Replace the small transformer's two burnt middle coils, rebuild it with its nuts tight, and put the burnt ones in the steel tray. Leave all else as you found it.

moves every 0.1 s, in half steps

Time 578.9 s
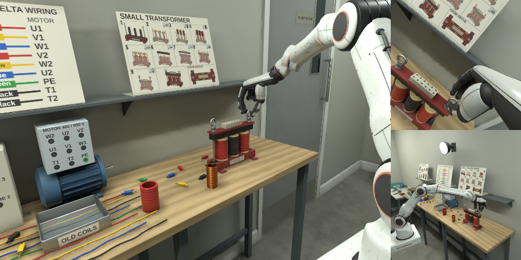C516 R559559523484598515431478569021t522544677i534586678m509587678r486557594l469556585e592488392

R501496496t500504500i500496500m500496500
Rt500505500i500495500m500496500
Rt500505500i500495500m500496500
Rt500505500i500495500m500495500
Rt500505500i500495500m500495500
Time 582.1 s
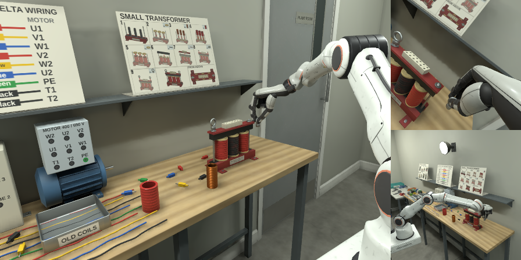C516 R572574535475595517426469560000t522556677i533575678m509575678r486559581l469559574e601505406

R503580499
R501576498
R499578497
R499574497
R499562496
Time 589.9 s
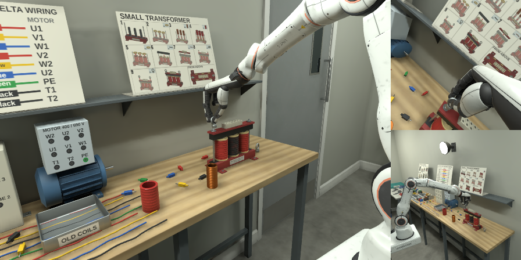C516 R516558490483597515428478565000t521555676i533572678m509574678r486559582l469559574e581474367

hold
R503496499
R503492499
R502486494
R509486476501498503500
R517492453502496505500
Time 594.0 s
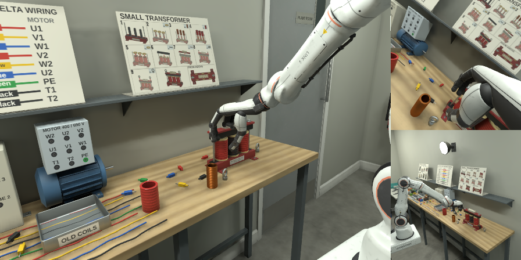C516 R525573469476595518427470561051t521530676i534602678m509602678r486559591l469557582e586470354

R518420551493508491500l501499501
R522428563490512488500r500499502l501499501
R526442575488514487500r500499502l501499501
R528454582488514485500
R530460587486516485500
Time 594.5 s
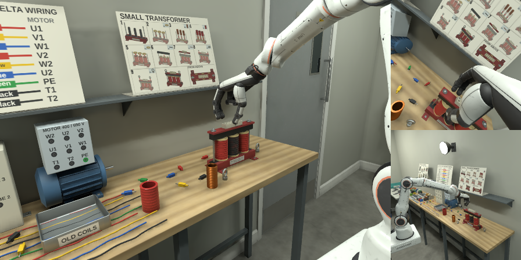C516 R531555487488599510431485571050t521531676i534602678m509602678r486557594l470555584e585472363

R530466587486516485500
R528486580488514485500
R524510564491512488500
R513524534496508494500
R507528511
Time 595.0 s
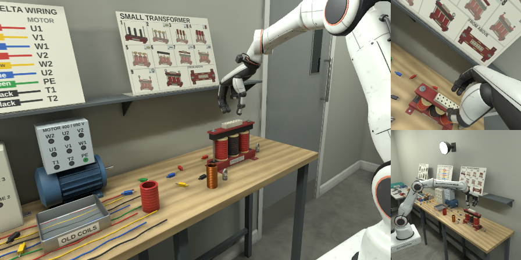C516 R538554505499600499439501579050t521531676i534602678m509602678r486557594l470555584e581481382

R502518501
R501506498
hold
hold
hold
hold
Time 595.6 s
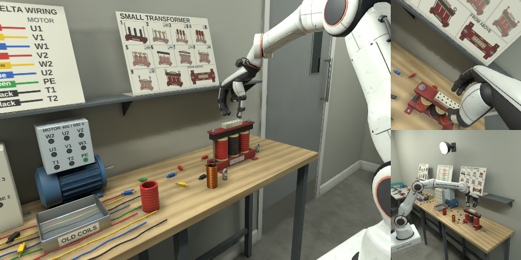C516 R538556506499600500439500579050t521531676i534602678m509602678r486557594l470555584e581481382

R499518497t500505500i500495500m500494500
R499534497
R501542496m500494500
R501532496t500504500i500495500m500494500
R501518496m500494500
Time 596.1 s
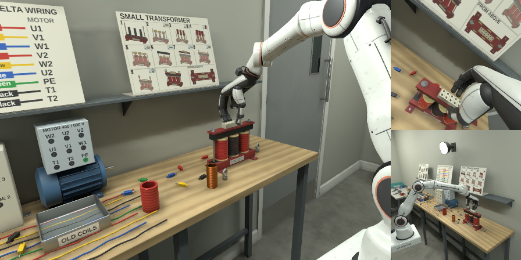C516 R538564505500600500439500579038t521536676i534597678m509595678r486557594l470555584e581482383

Rt500504500i500495500m500494500
Rt500504500i500495500m500494500
R501496498500498500500t500504500i500495500m500499499
R501498498t500504500i500495500m500500499
Rt500504500i500499500
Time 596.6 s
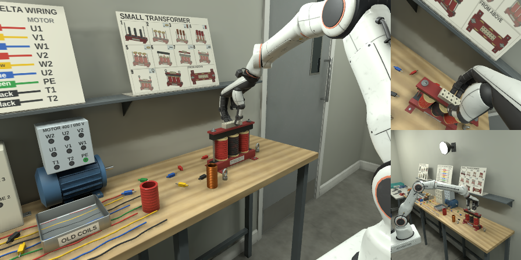C516 R538565505500600500438500579027t522542677i534590678m509590678r486557594l470555584e581482383

Rt500504500i500501500
Rt500504500
Rt499504500
Rt499500500i500498500
Rt501513496i499491498m499493498r500500498l500501498
Rt503527490i498484495m499486494r500500496l501500496
Rt504536485i497480493m499482492r500500496l501501496
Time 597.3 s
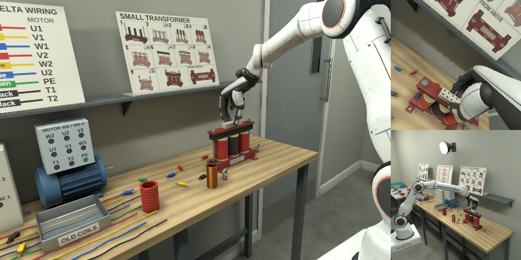C516 R538565505500600500439500579020t522547676i534589678m509589677r486557591l470555582e581482383

Rr500500496l501501496
R501494498t504535486m499482493r500500496l501501496
R501484498r500501496
R501470498r500501496l500501497
R501458498r500501496l500501497
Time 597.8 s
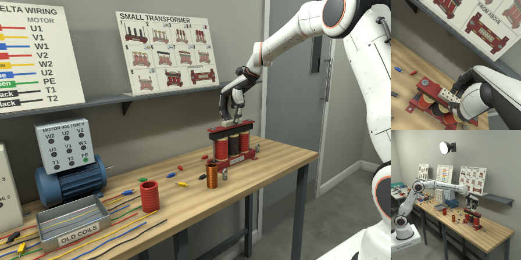C516 R538562505500600499439500579020t522548676i534589678m509589678r486558585l470557576e581482383

R503454497
R515454482r499501496l500501497
R528464463
R537502450
R540546447498500499500r500502498l500501499
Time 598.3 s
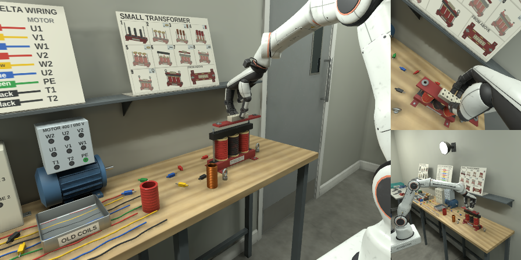C516 R544558497500600500439500579020t522548676i534589678m509589678r486559581l469559573e584477375

R540574447
R538574448
R538574448
R538572452
R537576452
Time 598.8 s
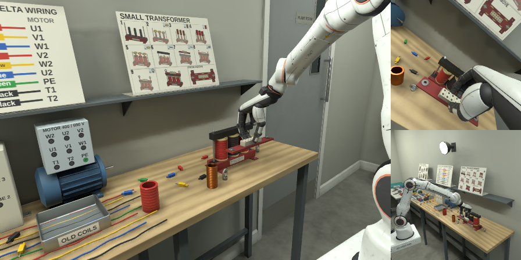C516 R555581484500600499439500579020t522548676i534589678m509589678r486560580l469559572e587474368

R535574451
R533570455
R531568460498500499500
R520556473
R510542484
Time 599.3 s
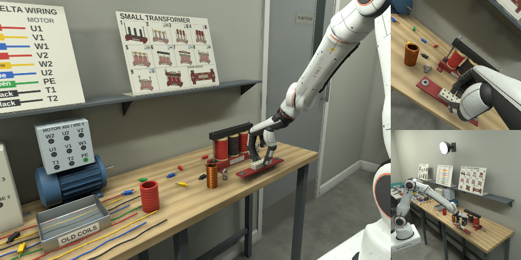C516 R562600475500600499439501579020t522548676i534589678m509589678r486560580l469559572e589474369

R503526492
R501514496
R501506498
R501504498
hold
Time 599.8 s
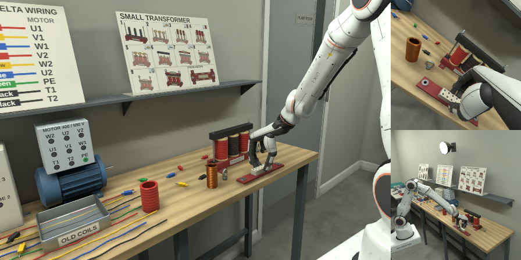C516 R563605474500600498439501579020t522548676i534589678m509589678r486560580l469559572e589476372

hold
R501494498
hold
hold
hold
R501500498t502518494i498490497m500491496
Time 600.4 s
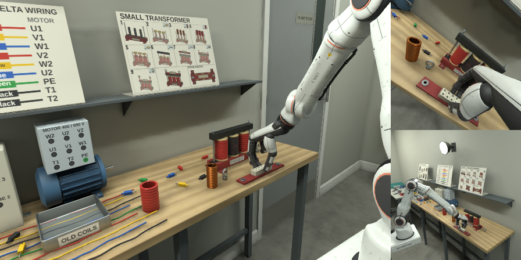C516 R563605474500600499439501579020t522548676i534589678m509589678r486560580l469559572e589476372

R501502498t499500500i500499500m500499500
Rt500499500i500501500m500501500
R501498498t500499500i500502500m500502500
R501488496t500499500i500502500m500502500
R501472498t500498500i500503500m500503500
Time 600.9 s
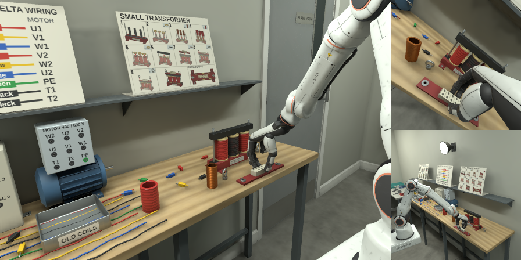C516 R563604474500600499439501579025t522545677i534591678m509591678r486560580l469559572e589475372

R497440501t500490500i500508500m500508500r500500504l501498504
R494412506t500486500i500513500m500513500r500498505l500498504
R486400514t500487500r500496506l501497508
R481402523i500505500r500498508l500499505
R473406533l501500505
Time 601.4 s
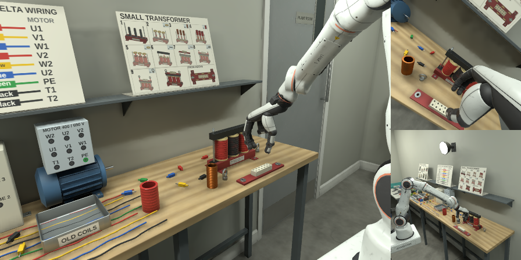C516 R560583478500600499439501579053t521530677i534604678m509604678r486557587l469556580e589472363

R469408540500500500500r500501505l501500502
R464416547r500500503l501500502
R458426553r500500503l500500502
R452446563502500501500l500500502
R445464570l500499502
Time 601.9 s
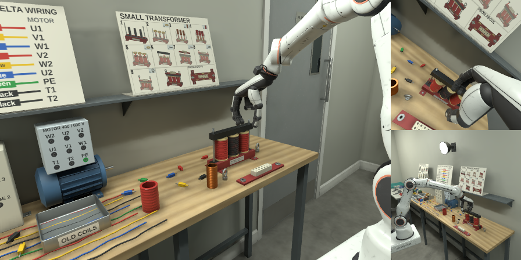C516 R549562492500600499439501579054t522529677i534604678m509604678r486557593l469556583e586475370

R446484568l501499501
R450500563
R469518540
R486526516
R499518504
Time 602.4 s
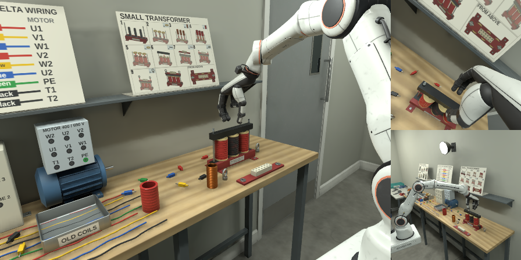C516 R538563505501600499439502579054t522529677i534604678m509604678r486557594l470556584e581482383

hold
hold
hold
R501518498t500503500i500496500m500497500
R501536496t500505500i500494500m500495500
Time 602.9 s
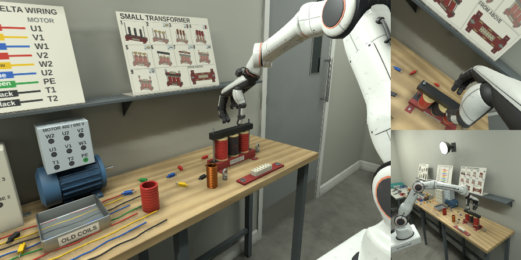C516 R538565506500600500439500579053t522529677i534603678m509604678r486557594l470556584e581482383

R501542496i500494500m500495500
R501534498t500504500i500494500m500495500
R501520498t500504500i500494500m500495500
Rt500504500i500494500m500495500
Rt500504500i500494500m500495500
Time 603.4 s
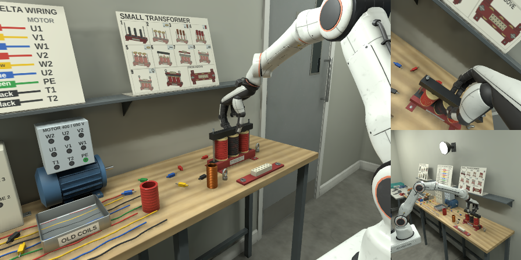C516 R538573505500600499439500579037t522536677i534593678m509595678r486557594l470556584e581483384

Rt499504500i500494500m500495500
Rt499504500i499499500m500495500
Rt500505500m500495500
Rt500505500i499500499m500499500
Rt500505500
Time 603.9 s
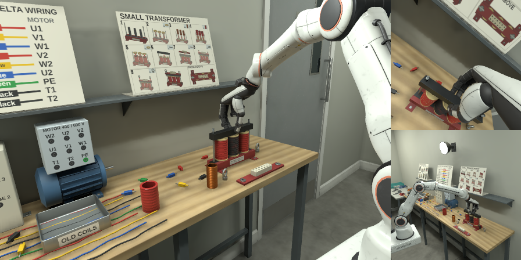C516 R538573505500600500439500579027t521543677i533591679m509590679r486557594l470556584e581483384

Rt500505500
Rt501506498i500495499m500494498r500500499
Rt502520494i499488497m499487495r500500496l500501497
Rt503532487i498481494m499481492l501500496
Rt504536486i497481494m499481492r500500496l501501496
Rt504536486i497481494m499481492r500500496l501501496
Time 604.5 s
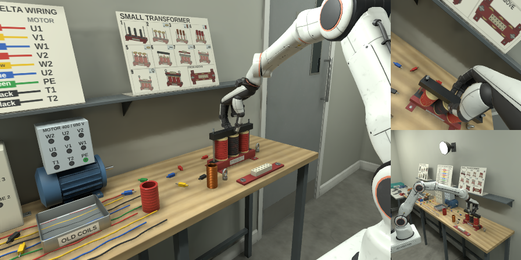C516 R538573505500600500439500579022t522546676i534589678m509589678r486557589l470556580e581483384

R501494498r500500496
R501480498r500501496l500501497
R501464498r499501496l500501497
R501448498
R501438498i497481493r499501496l500501497
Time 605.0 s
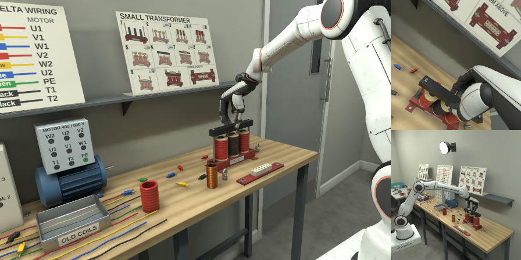C516 R538568505500600500439500579022t522546676i534589678m509589678r486558584l469558575e581482383

R501432498
R503434499r500501497l500501497
R517434500r500502498
R535442502
R564470506
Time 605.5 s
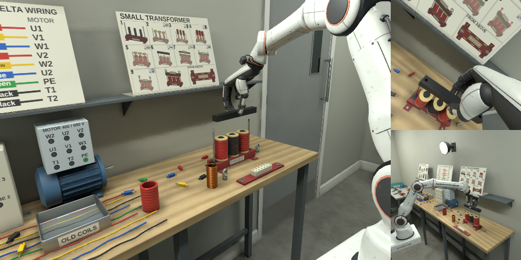C516 R543553506500600500439500579022t522546676i534589678m509589678r486560580l469559572e583481381

R585506507
R594526510
R594528510
R591530507498500499500
R586536508
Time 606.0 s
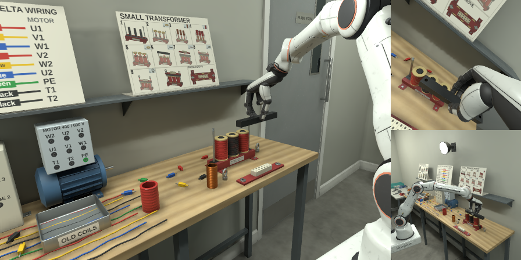C516 R568563509500600499439501579022t522546676i534589678m509589678r486560580l469559572e590482384

R576542508
R564552504
R551562501
R538568501
R523570500
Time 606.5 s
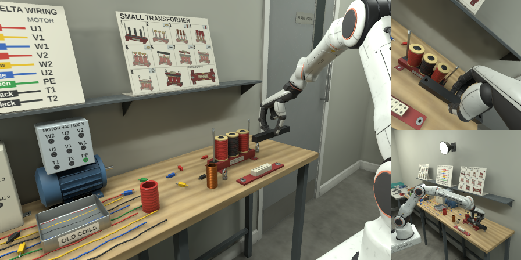C516 R583582511500600499439501579022t522546676i534589678m509589678r486560580l469559572e596487390

R513570498
R505570498
R501566496
R499552496
R498538495
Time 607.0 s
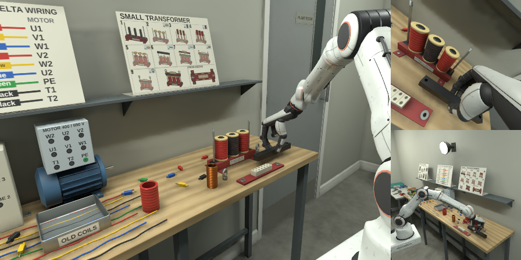C516 R585602512500600499439501579022t522546676i534589678m509589678r486560580l469559572e598493396

R499520497
R499508497
R499502497
R499502497
hold
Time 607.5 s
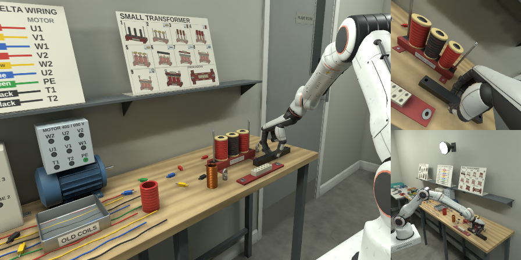C516 R585606512500600499439501579022t522545676i534588678m509588678r486560580l469559572e598494398

hold
hold
hold
R498490495
hold
R497490497
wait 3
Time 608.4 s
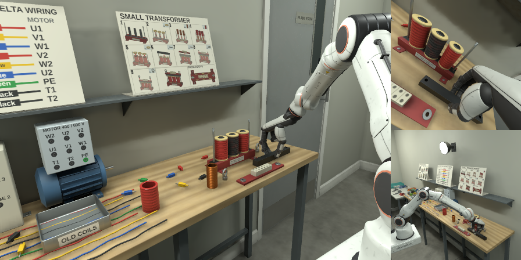C516 R584606511500600499439501579022t522546676i534588678m509588678r486560580l469559572e598494398

R499500497t502519494i498491497m499490496
Rt501500500i500499500m500499500
Rt500499500i500501500m500501500
Rt500499500i500502500m500502500
R499486496t500499500i500502500m500502500
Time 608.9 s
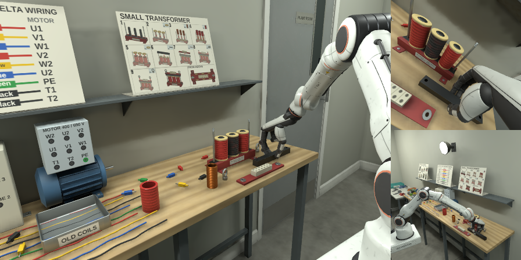C516 R584606511500600499439501579027t522542677i534590678m509590679r486560580l469559572e598494398

R499466496t500499500i500503500m500503500
R501432492t500492500i500508500m500508500r500500504l501498504
R499410485t500487500i500513500m500512500r500498505l500498504
R498398471t500484500i500516500m500515500r500496506l501497508
R494404457t500483500i500517500m500516500r500498508l500499505
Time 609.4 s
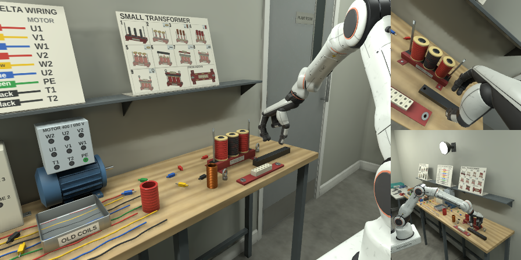C516 R584585507500600500439500579057t522528677i534607678m509605679r486557586l469556578e597487390

R487408448t500486500i500513500m500513500l501500505
R475416446i500507500r500501505l501500502
R446434461r500500503l501500502
R418450479r500500503l500500502
R402472501l500500502
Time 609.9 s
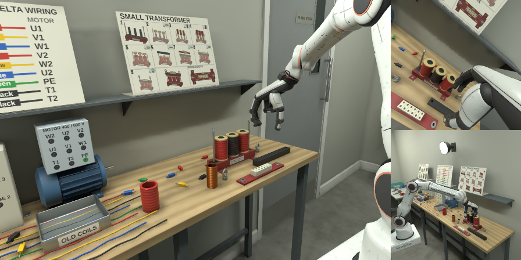C516 R570567498500600500439501579078t521516677i534616678m509616679r486557593l469556583e592477376

R399486515500500500500l500499502
R397496520
R398496525501500503500l501499501
R409502523
R419506520
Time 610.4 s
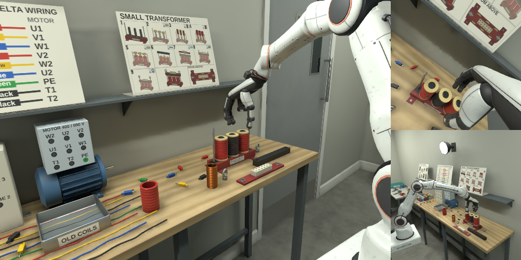C516 R543567504500600499439501579078t522516677i534616678m509616679r486557594l470555585e584481381

R447516511
R475524504
R496518501
hold
hold
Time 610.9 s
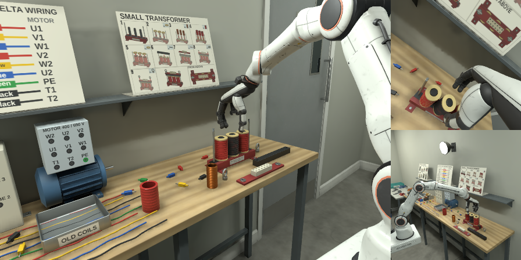C516 R538571506500600500439500579078t522516677i534616678m509616679r486557594l470555585e581483384

R501498498
hold
hold
hold
R503500499
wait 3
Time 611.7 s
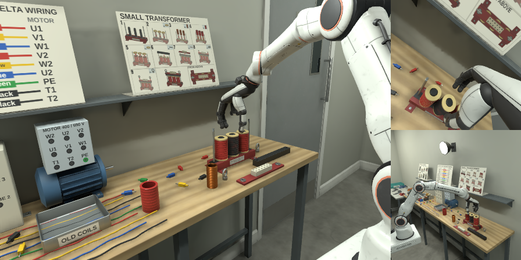C516 R538571506500600500439500579078t522516677i534616678m509616679r486557594l470555585e581483384

R501516498t500505500i500495500m500494500
R501534498
R501544498i500495500m500494500
R501542498t500504500i500495500m500494500
R501540496t500504500i500495500m500494500
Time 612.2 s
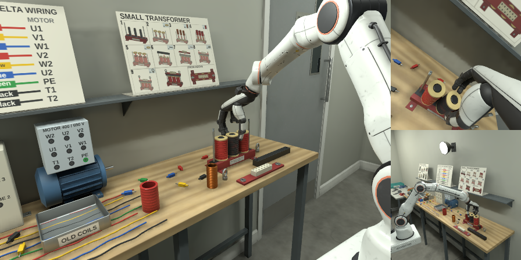C516 R538581506500600499439500579065t522522677i534609678m509607679r486557594l470555585e580484386

R501534496t500504500i500495500m500494500
R501516498t500504500i500494500m500494500
Rt500505500i500494500m500494500
Rt499505500i500494500m500493500
Rt499505500i500494500m500499499
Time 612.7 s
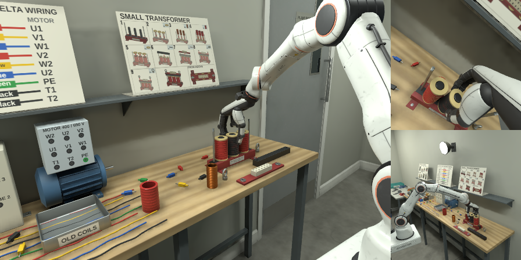C516 R538585506500600500439500579051t522528677i534601678m509600679r486557594l470555585e580485387

Rt500501500i500494500
Rt501509498i499496499m500493498r500500498l500500499
Rt501519496i499492498m500488497r500500496l501500496
Rt502527494i498488497m499485496r500500496
Rr500500496l501501496
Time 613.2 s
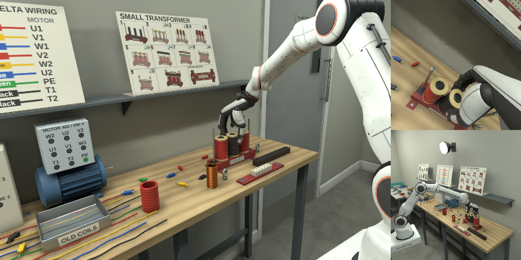C516 R538585506500600500439500579047t522530677i534599678m509598678r486557590l470555581e580485387

Rt502527494i499487497m499486496r500500496l501501496
R501494498r500500496
R501470498r500501496l500501497
R500442500r500501496l500501497
R502418501
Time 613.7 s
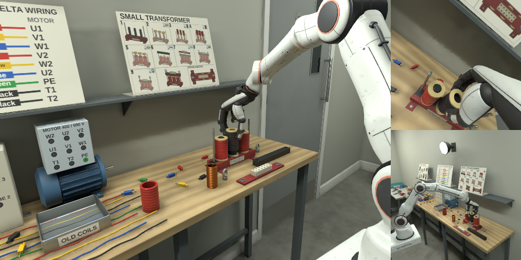C516 R538577506500600500439500579047t522530677i534598678m508598679r486558584l470557576e581484386

R503410499r499501496l500501497
R501408498
R499410497
R491408488500498500500r500502498l500501498
R481406476500496500500
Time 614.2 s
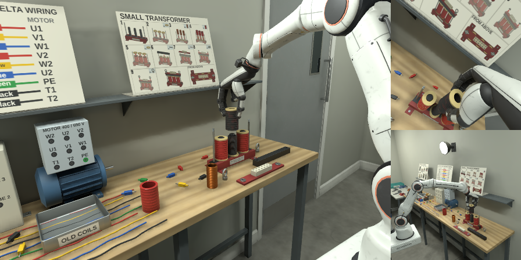C516 R537553504499600500438499579047t522530677i534598678m508598679r486559580l469559573e581481381

R459426449500494500500
R439458427500492500500r499502499
R429482415498490499500
R427490412498488499500
R427498412500488500500
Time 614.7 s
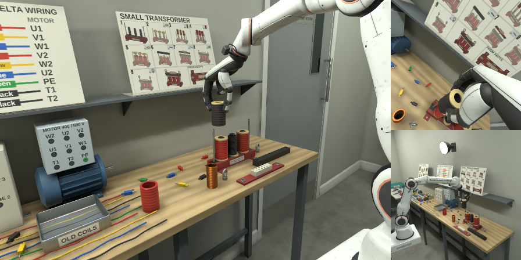C516 R520546484500600500432500573047t522530677i534598678m508598679r485561579l469559572e580474367

R428502417500490500500
R425506420497490501500
R423508425497490501500
R418514428497488501500
R416518432499488502500
